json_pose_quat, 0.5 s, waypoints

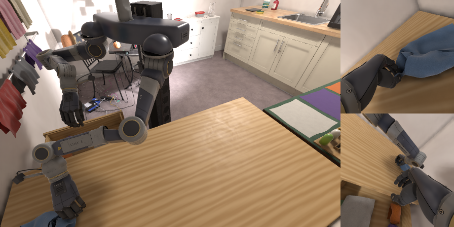R 390 -32 933, 11 13 -98, 64 75 17, 29, tips 15 25 125, 21 69 125, 4 69 125, -13 70 122, -28 72 109. L 636 202 803, 6 13 -99, -41 -90 -14, 0, tips 16 -42 122, 21 -56 124, 4 -58 124, -13 -56 122, -27 -58 109. Base. Camera 578 621 1449, -60 -44 -67, -57 82 -3
{"right": {"position": [0.390, -0.032, 0.933], "rotation": [0.029, 0.345, 0.934, 0.083], "gripper": 0.029, "thumb": [0.015, 0.025, 0.125], "index": [0.021, 0.069, 0.125], "middle": [0.004, 0.069, 0.125], "ring": [-0.013, 0.070, 0.122], "little": [-0.028, 0.072, 0.109]}, "left": {"position": [0.636, 0.202, 0.803], "rotation": [0.069, -0.974, 0.213, -0.016], "gripper": 0.000, "thumb": [0.016, -0.042, 0.122], "index": [0.021, -0.056, 0.124], "middle": [0.004, -0.058, 0.124], "ring": [-0.013, -0.056, 0.122], "little": [-0.027, -0.058, 0.109]}, "base": [0.000, 0.000, 0.000]}

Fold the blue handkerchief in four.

{"right": {"position": [0.390, -0.033, 0.933]}, "left": {"position": [0.629, 0.205, 0.821], "rotation": [0.076, -0.965, 0.252, -0.020], "thumb": [0.016, -0.045, 0.121], "index": [0.021, -0.054, 0.123], "middle": [0.004, -0.059, 0.124], "ring": [-0.013, -0.055, 0.122]}}
